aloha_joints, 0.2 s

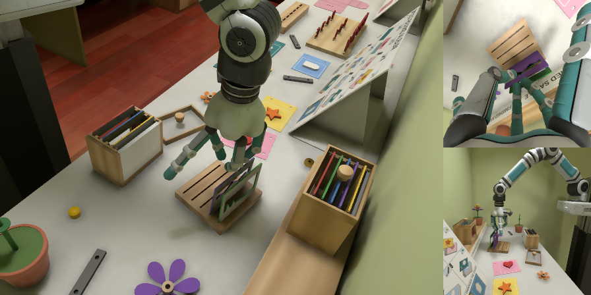R joints -23 48 89 0 44 18, 611 229 135, 0 -1 -100, 100 8 0, 13, tips 0 -14 146, 113 -37 129, 9 12 147, -9 11 147, -113 -36 129. Torso joints 780. Camera 879 -114 593, -46 54 -70, 69 71 10
[-0.394, 0.835, 1.547, -0.007, 0.759, 0.319, 0.08, 0.000, -0.014, 0.146, 0.113, -0.037, 0.129, 0.009, 0.012, 0.147, -0.009, 0.011, 0.147, -0.113, -0.036, 0.129, 0.780]

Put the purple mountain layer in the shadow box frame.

[-0.392, 0.865, 1.491, -0.007, 0.788, 0.321, 0.08, 0.000, -0.014, 0.146, 0.113, -0.036, 0.129, 0.009, 0.012, 0.147, -0.009, 0.011, 0.147, -0.113, -0.036, 0.129, 0.780]
